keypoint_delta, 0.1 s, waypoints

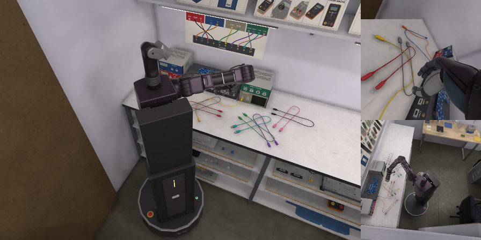R 233 1188 1249, 10 97 22, -93 2 36, 30, tips 13 19 104, 17 61 105, 3 63 105, -10 62 102, -23 64 92. Base. Camera 2125, -2 76 65, 100 3 0

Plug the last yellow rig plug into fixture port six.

R495504501509497477543503479t501515497i500492499m500495499r500499500l500499500 B500500500
